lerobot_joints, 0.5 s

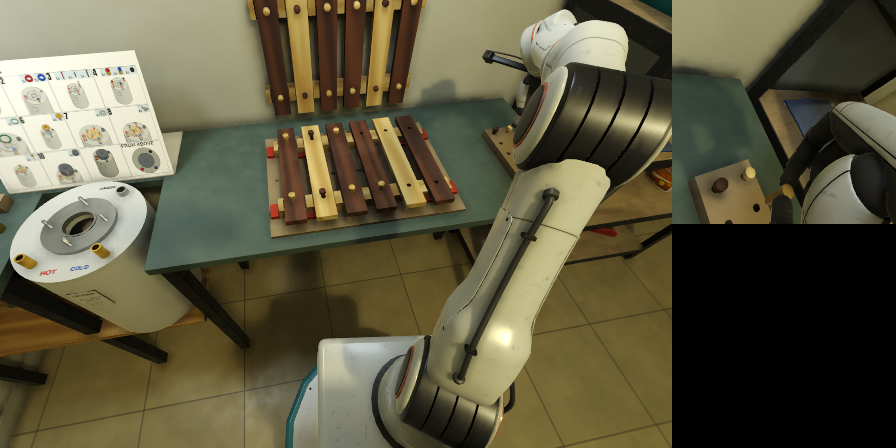R joints 26 29 78 -42 46 23, 705 -387 90, -5 -13 -99, 69 -72 6, 1, tips 25 50 154, 26 82 156, 9 62 95, -14 58 85, -30 58 77. Torso joints 367. Camera 14 152 604, 58 -2 -82, -3 -100 0
{"j1.pos": 26.4, "j2.pos": 29.4, "j3.pos": 77.5, "j4.pos": -41.5, "j5.pos": 45.8, "j6.pos": 23.3, "grip.pos": 1, "thumb_x.pos": 24.6, "thumb_y.pos": 50.2, "thumb_z.pos": 153.7, "index_x.pos": 25.7, "index_y.pos": 82.1, "index_z.pos": 155.7, "middle_x.pos": 9.4, "middle_y.pos": 62.3, "middle_z.pos": 94.8, "ring_x.pos": -13.7, "ring_y.pos": 57.6, "ring_z.pos": 85.0, "little_x.pos": -30.2, "little_y.pos": 57.7, "little_z.pos": 76.7, "t1.pos": 367.2}

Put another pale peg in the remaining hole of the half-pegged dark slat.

{"j1.pos": 14.8, "j2.pos": 23.3, "j3.pos": 86.2, "j4.pos": -51.1, "j5.pos": 51.0, "j6.pos": 37.2, "grip.pos": 0, "thumb_x.pos": 25.4, "thumb_y.pos": 57.2, "thumb_z.pos": 150.6, "index_x.pos": 26.7, "index_y.pos": 75.7, "index_z.pos": 152.5, "middle_x.pos": 9.4, "middle_y.pos": 62.8, "middle_z.pos": 89.4, "ring_x.pos": -14.8, "ring_y.pos": 59.5, "ring_z.pos": 80.1, "little_x.pos": -30.4, "little_y.pos": 59.3, "little_z.pos": 72.7, "t1.pos": 367.2}
